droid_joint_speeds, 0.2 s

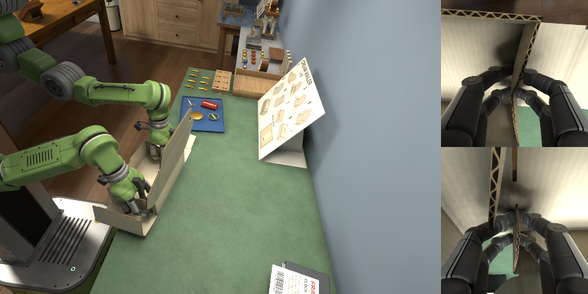R joints -18 -18 55 72 26 -108 -31, 530 -91 845, 37 -4 -93, 14 99 1, 0, tips 18 -4 147, 18 9 147, -18 6 147, -18 -8 146. L joints -9 -10 68 44 42 -122 -46, 530 125 844, 7 -1 -100, 13 99 0, 0, tips 18 6 145, 18 -7 146, -18 -7 145, -18 6 145. Torso joints 698. Base. Camera 716 -446 1495, 1 71 -70, 99 10 12

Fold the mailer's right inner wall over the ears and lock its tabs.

[0.00, 0.00, 0.00, 0.00, 0.00, 0.00, 0.00, 1.00, 0.000, 0.000, 0.000, 0.000, 0.000, 0.000, 0.000, 0.000, 0.000, 0.000, 0.000, 0.000, -0.01, 0.00, 0.00, 0.01, -0.01, 0.00, 0.00, 1.00, 0.000, 0.000, 0.000, 0.000, 0.000, 0.000, 0.000, 0.000, 0.000, 0.000, 0.000, 0.000, -0.001, 0.000, 0.000, 0.00]
